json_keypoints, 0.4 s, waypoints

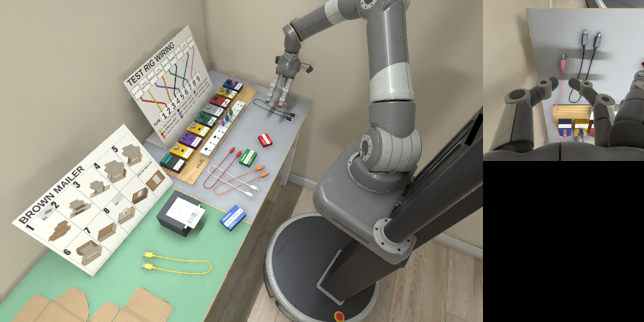R 576 -330 900, 1 0 -100, -19 98 0, 18, tips 0 -22 176, 30 124 157, 0 20 178, -30 124 157. Base. Camera 64 595 1777, 37 -44 -82, -76 -65 0
{"arm": {"points": [575.5, -330.0, 1020.3, 580.0, -348.2, 900.3, 572.7, -311.0, 900.4], "thumb": [0.0, -21.5, 175.5], "index": [30.3, 124.2, 157.4], "middle": [0.0, 19.7, 178.5], "ring": [-30.3, 124.3, 157.0]}, "base": [0.0, 0.0, 0.000]}

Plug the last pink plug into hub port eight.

{"arm": {"points": [571.8, -331.9, 941.9, 575.7, -349.9, 821.8, 568.2, -312.7, 822.0], "thumb": [0.0, -21.0, 175.4], "index": [30.3, 123.5, 157.4], "middle": [0.0, 19.8, 178.4], "ring": [-30.3, 124.3, 156.9]}, "base": [0.2, 0.0, 0.000]}
